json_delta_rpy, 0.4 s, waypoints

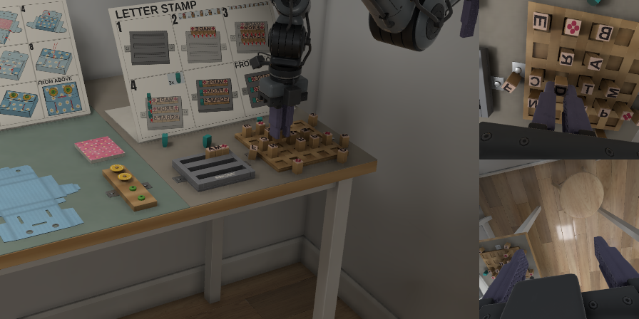R 617 -31 317, 0 0 -100, 0 -100 0, 94. L 355 254 50, 0 0 -100, 100 -2 0, 15. Base. Camera -544 -1035 794, 47 75 -46, 86 -50 5

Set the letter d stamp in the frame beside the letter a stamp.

{"left": {"position": {"x": -43.9, "y": 3.6, "z": 27.2}, "rotation": {"roll": 0.0, "pitch": -0.2, "yaw": -22.6}, "grip": 0.08}, "base": {"forward": -0.4, "left": 0.1, "turn_left": 0.0}}
